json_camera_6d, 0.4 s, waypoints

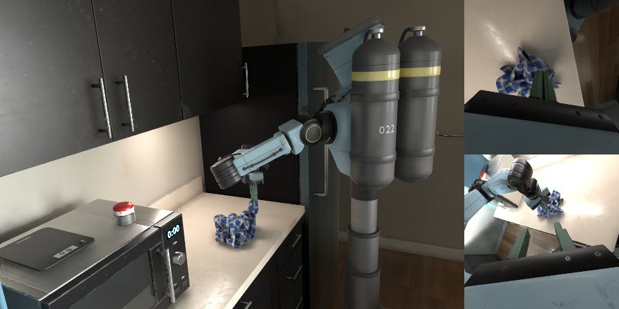R 299 -62 1641, -70 70 -14, -5 15 99, 50. L 98 193 1611, 9 98 16, 42 11 -90, 2. Camera 1678, -7 -96 -26
{"right": {"position": [0.299, -0.062, 1.641], "rotation": [-0.712, -0.699, 0.071, -0.045, 0.146, 0.988], "gripper": 0.050}, "left": {"position": [0.098, 0.193, 1.611], "rotation": [0.903, -0.146, 0.403, 0.420, 0.112, -0.901], "gripper": 0.002}}

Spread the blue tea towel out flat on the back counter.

{"right": {"position": [0.307, -0.036, 1.642], "rotation": [-0.669, -0.647, 0.365, 0.155, 0.359, 0.920], "gripper": 0.050}, "left": {"position": [0.094, 0.106, 1.600], "rotation": [0.884, -0.293, 0.365, 0.419, 0.147, -0.896], "gripper": 0.003}}
